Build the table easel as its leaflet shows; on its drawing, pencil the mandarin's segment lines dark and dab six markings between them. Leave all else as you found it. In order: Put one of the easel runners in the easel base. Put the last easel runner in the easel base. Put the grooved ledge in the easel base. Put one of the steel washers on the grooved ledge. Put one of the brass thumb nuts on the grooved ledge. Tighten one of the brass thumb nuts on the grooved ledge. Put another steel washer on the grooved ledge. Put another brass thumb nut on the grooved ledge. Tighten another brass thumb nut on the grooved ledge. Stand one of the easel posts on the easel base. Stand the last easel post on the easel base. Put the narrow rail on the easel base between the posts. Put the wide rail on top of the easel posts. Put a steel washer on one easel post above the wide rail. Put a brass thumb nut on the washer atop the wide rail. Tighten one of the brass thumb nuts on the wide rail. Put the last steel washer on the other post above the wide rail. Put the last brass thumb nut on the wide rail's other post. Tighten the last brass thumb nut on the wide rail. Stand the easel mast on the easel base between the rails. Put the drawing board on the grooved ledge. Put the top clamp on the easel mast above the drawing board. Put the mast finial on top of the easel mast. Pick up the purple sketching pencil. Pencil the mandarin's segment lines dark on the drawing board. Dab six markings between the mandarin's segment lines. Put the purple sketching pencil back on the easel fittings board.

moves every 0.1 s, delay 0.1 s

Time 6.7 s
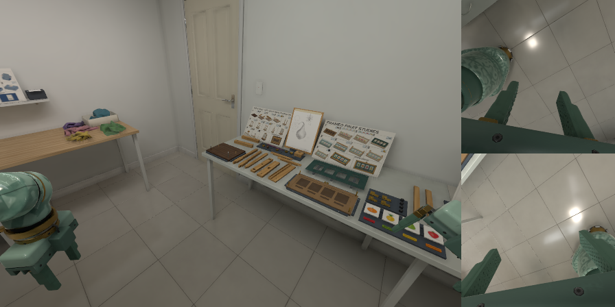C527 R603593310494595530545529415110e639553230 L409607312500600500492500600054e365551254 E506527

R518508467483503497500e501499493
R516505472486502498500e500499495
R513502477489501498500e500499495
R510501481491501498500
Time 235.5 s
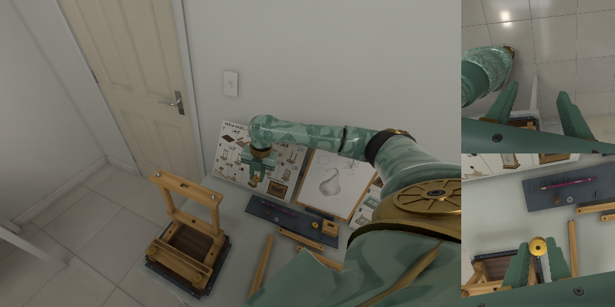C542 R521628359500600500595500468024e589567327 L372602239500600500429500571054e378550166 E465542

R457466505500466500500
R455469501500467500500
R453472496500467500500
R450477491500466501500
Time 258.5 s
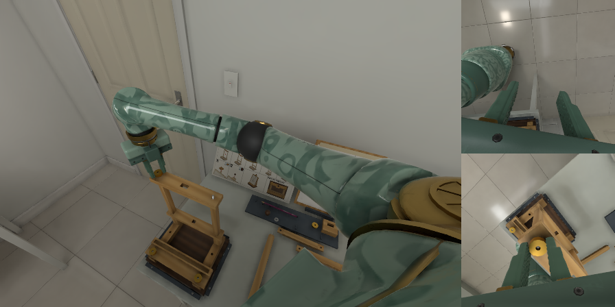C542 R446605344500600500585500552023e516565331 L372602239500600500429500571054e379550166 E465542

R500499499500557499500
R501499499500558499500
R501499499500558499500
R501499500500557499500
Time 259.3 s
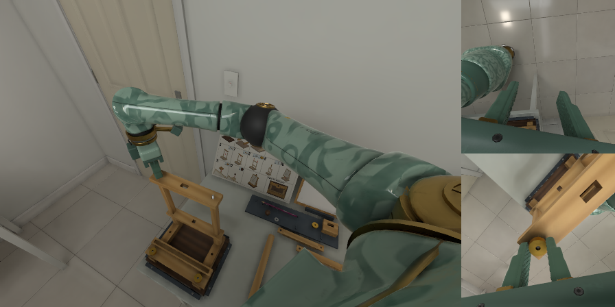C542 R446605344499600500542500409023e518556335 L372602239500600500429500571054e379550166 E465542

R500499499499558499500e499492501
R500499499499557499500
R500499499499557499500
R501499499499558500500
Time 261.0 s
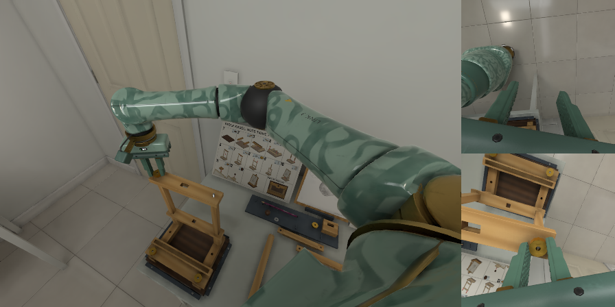C542 R445605344499600499400499498023e518545336 L372602239500600500429500571054e379550166 E465542

R500500499500541500500
R500499499500527500500
R500499500500511500512
hold
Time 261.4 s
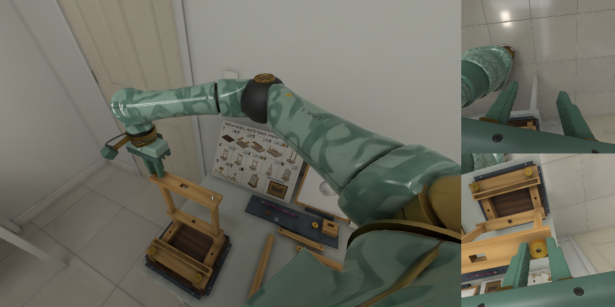C542 R445605343499600500412499547024e518542336 L372602239500600500429500571054e379550166 E465542

hold
hold
R501497500
R503486501
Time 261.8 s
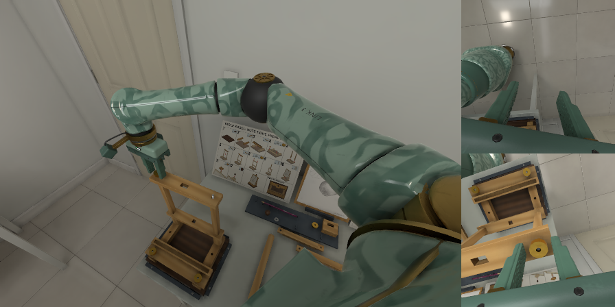C542 R445605344499600500413499549036e518542336 L372602239500600500429500571054e379550166 E465542

R508478504500499500500
R522489511500496500500
R536508518500494500500
R543521522500494500500
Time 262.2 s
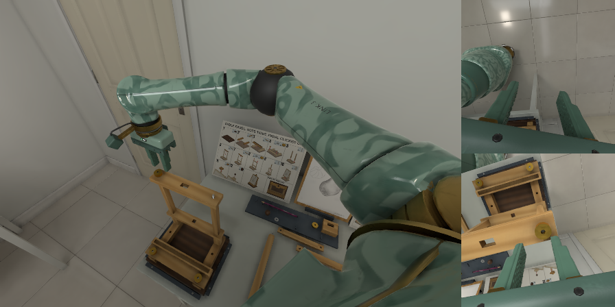C542 R452600347499600500411499545036e522539338 L372602239500600500429500571054e379550167 E465542

R542525522500494500497
R541526520500493499500
R540526519500493499500
R540526519500493500500
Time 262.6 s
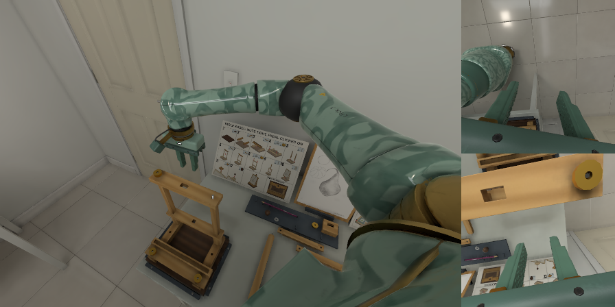C542 R469611356499600500407499536033e538545342 L372602239500600500429500571054e379550166 E465542

R541527518500494500500
R542529513500494500500
R542530508500493500500
R542531502500493500500
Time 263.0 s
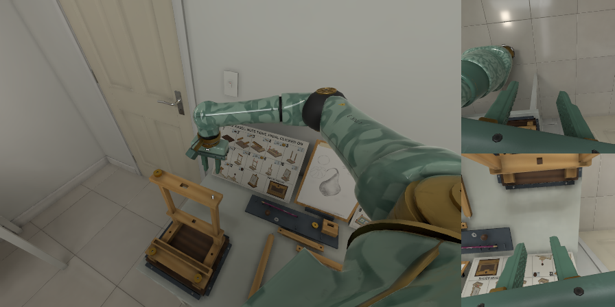C542 R486623362499600500404499527033e553551342 L372602239500600500429500571054e378550166 E465542

R541531498501494499497
R541532495501494499500
R540532493500493500500
R541532492500493500500
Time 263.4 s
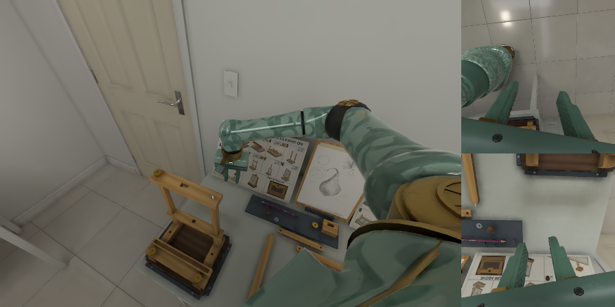C542 R504637362500600500402500518030e567557339 L372602239500600500429500571054e378550166 E465542

R541532493500493500500
R540532493500494500500
R540532493500494500500
R540532492500493500500
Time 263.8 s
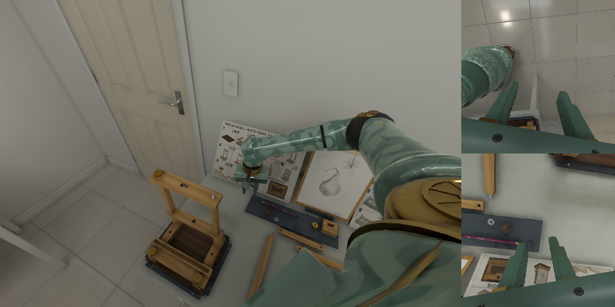C542 R520651359499600500400499508030e579561335 L372602239500600500429500571054e378550166 E465542

R541532492500493500497
R541532493500494500500
R540532493500494500500
R538533493500493500500
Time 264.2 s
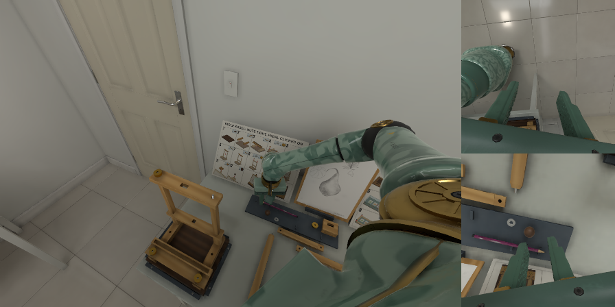C542 R538665356500600500400500498027e587564330 L372602239500600500429500571054e378550166 E465542

R535534493501494500500
R522530495501496500500
R509523498
R502512500
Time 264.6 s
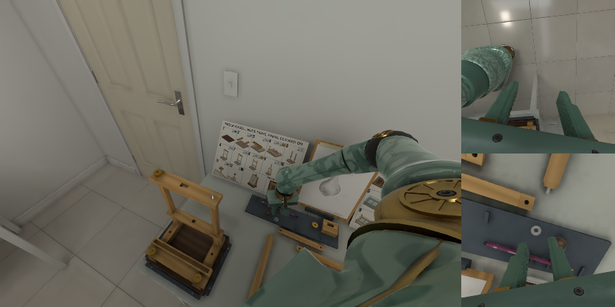C542 R549678353499600500400499490027e590568326 L372602239500600500429500571054e378550166 E465542

R501505500
hold
hold
hold
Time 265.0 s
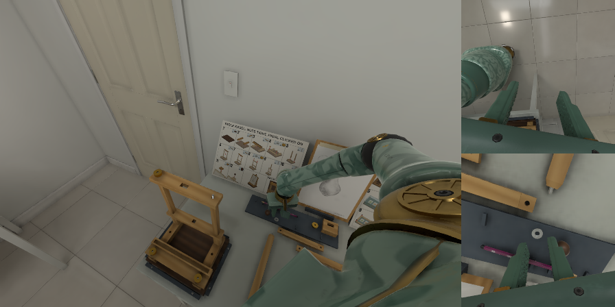C542 R550681353500600500400500490027e588570326 L372602239500600500429500571054e378550166 E465542

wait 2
R500500500
R500502499
R500504499
R500505499
R500506499
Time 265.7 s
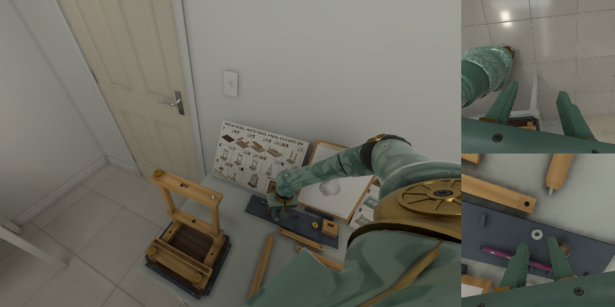C542 R550682353500600500400500490027e588571326 L372602239500600500429500571054e378550166 E465542

R500506498
R500505498e496501502
R500505499
R500505499
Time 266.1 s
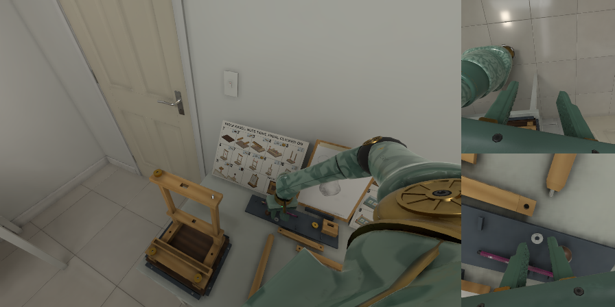C542 R550684353500600500400500490027e587572327 L372602239500600500429500571054e378550166 E465542

R501505499
R500505499
R500506499
R500506500
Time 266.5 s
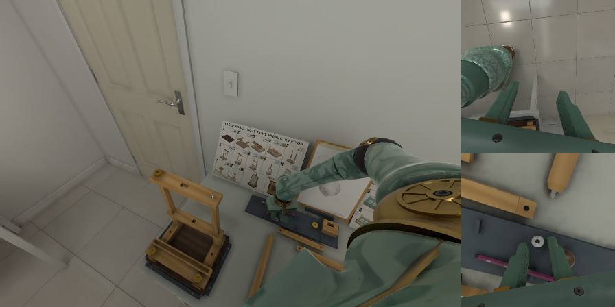C542 R550686353500600500400500490027e585573327 L372602239500600500429500571054e378550166 E465542

R500505500
R500505500
R500505499
R500505499
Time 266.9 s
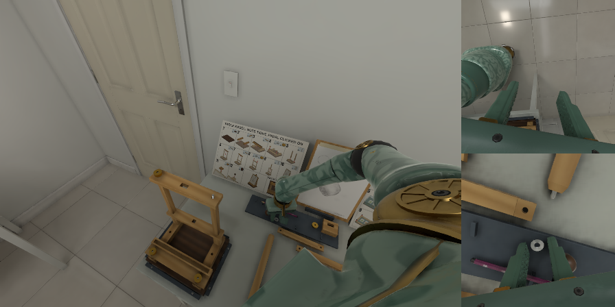C542 R550689353500600500400500490027e584575326 L372602239500600500429500571054e378550166 E465542

R500500500500500500497
hold
R500500500500500500497
hold
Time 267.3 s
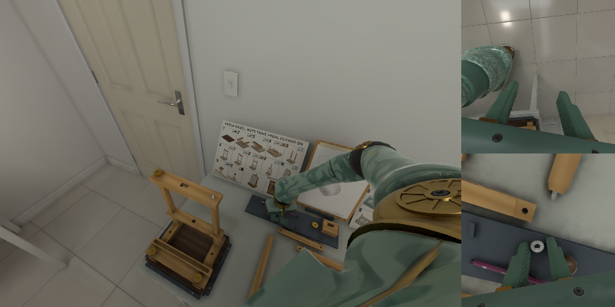C542 R550689352500600500400500490024e584575326 L372602239500600500429500571054e378550166 E465542

R500500500500500500497
hold
R500500500500500500497
hold
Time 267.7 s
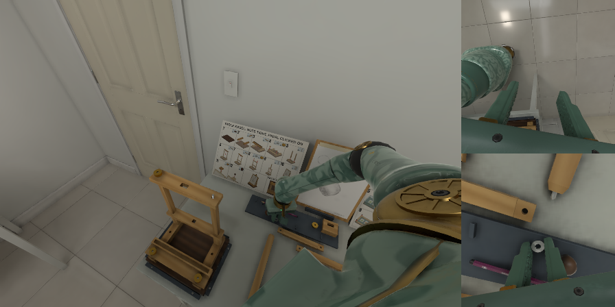C542 R550689353500600500400500490018e584575326 L372602239500600500429500571054e378550167 E465542

R500500500500500500497
hold
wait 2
R499484500
R497468499500499500500
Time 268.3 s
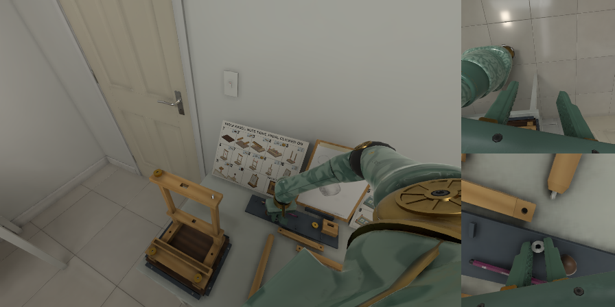C542 R550689352500600500400500490017e584575326 L372602239500600500429500571054e378550166 E465542

R488458498500497500500
R479456496500495500500
R472455495500493500500
R469456494499493500500
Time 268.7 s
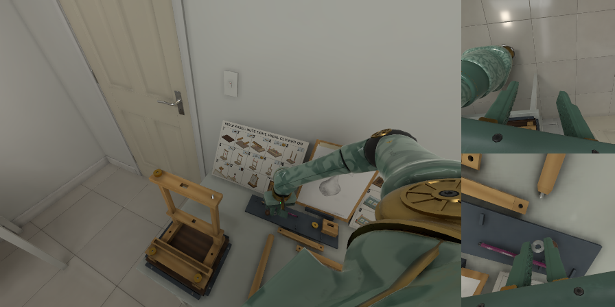C542 R545674352499600501401500486017e590566327 L372602239500600500429500571054e378550166 E465542

R468457494499493500500
R467457494500493500500
R467457494500493500500
R467457493499493499500e489488510
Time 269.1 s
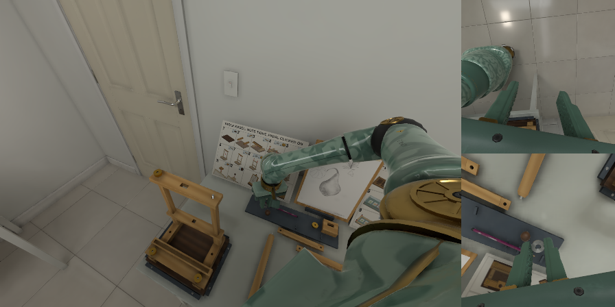C542 R532655349499600501403499476017e590561329 L372602239500600500429500571054e378550166 E465542

R467458493499493499500e486488511
R467458494500493500500e484489511
R467457494500493500500
R468457494500493500500
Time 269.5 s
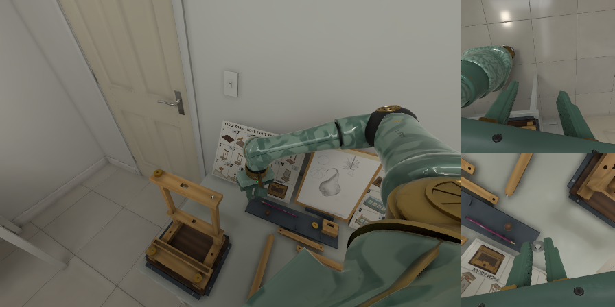C542 R518638347499600501406500467017e585556333 L372602239500600500429500571054e378550166 E465542

R467458493499493500500
R467458493499493500500
R468458494500493500500
R468458494500493500500
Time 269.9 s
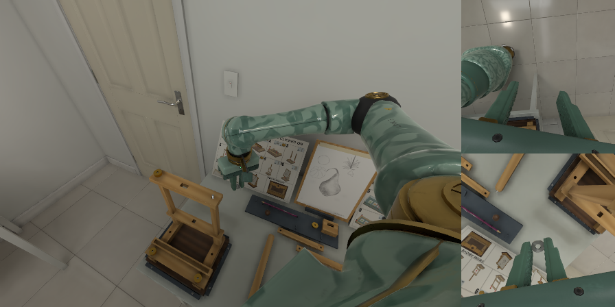C542 R504619344499600500410500457017e576551338 L372602239500600500429500571054e378550166 E465542

R468458491500493500500
R470462485500493500500
R478474471500493500500
R487488461500494500500
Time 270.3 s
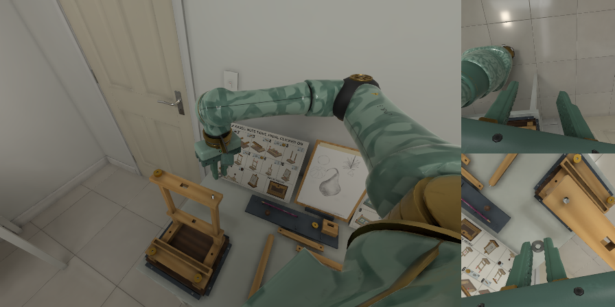C542 R491602340499600501414500448017e564543342 L372602239500600500429500571054e378550166 E465542

R495500467500495500500
R499507479499497500500
R500508490
hold
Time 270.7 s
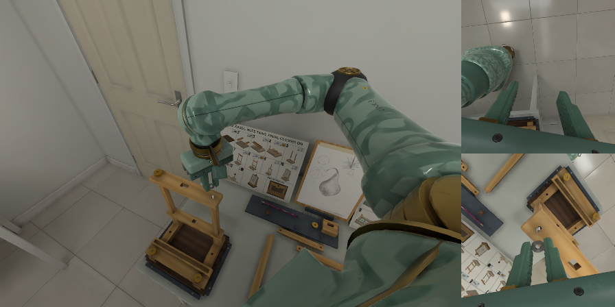C542 R487600327500600501418500442017e558541343 L372602239500600500429500571054e378550167 E465542

hold
R501500499
hold
hold
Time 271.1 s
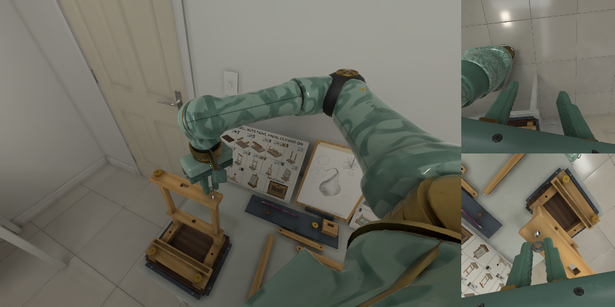C542 R487601326500600500418500442017e558542343 L372602239500600500429500571054e379550166 E465542

hold
hold
R502504497
R504507494
R503506495
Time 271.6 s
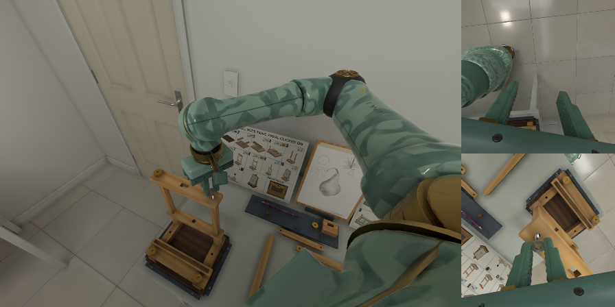C542 R488603325500600500418500442017e559542343 L372602239500600500429500571054e379550166 E465542

R502503498
hold
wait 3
R500500500
R500501500
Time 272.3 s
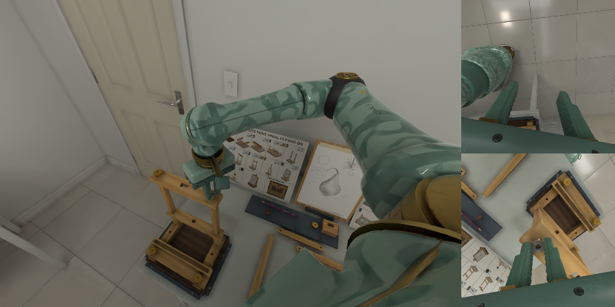C542 R489604324500600500418500442017e559543342 L372602239500600500429500571054e378550166 E465542

R500503500
R500505500
R500505500
R500505499
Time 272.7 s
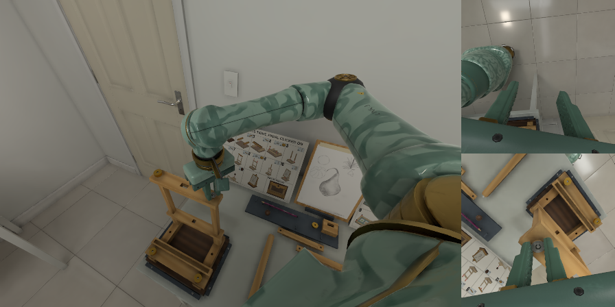C542 R488606324500600500418500442017e559544342 L372602239500600500429500571054e378550166 E465542

R500505499
R500505500
R500505500
R500500500
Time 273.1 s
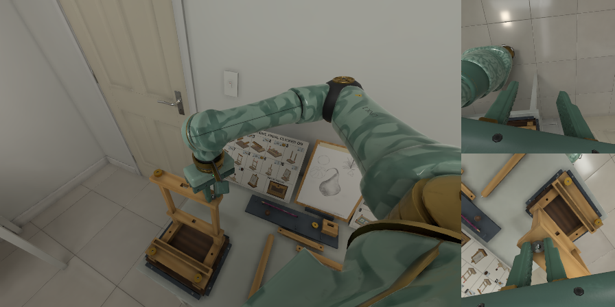C542 R488608324500600500418500442017e559545342 L372602239500600500429500571054e378550167 E465542

hold
hold
hold
hold
R501500499500500500510
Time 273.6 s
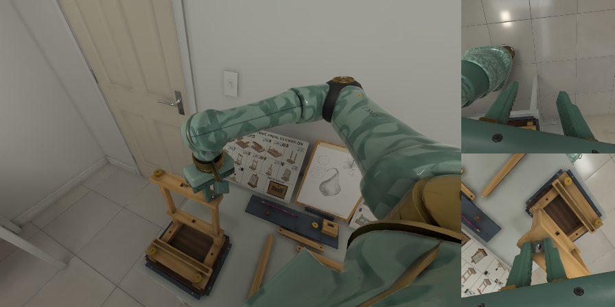C542 R488607324500600500418500442017e559545342 L372602239500600500429500571054e378550166 E465542

R501500500500500500509
R501498500
R503487500
R507475499500499500500
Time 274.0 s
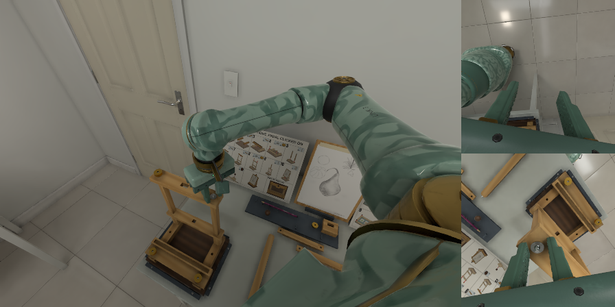C542 R488607324500600500418500442026e559545342 L372602239500600500429500571054e378550166 E465542

R523483496500497500500
R542502494500495500500
R551516493500494500500
R551522494500494499503
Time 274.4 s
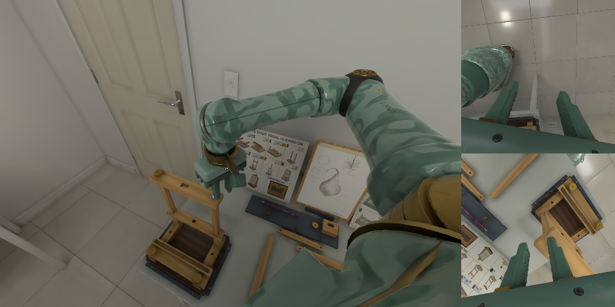C542 R498602323499600501421500439026e569542341 L372602239500600500429500571054e379550166 E465542

R549526497500494499500
R547528500500494499500
R545530504500494499500
R543533508500494500500
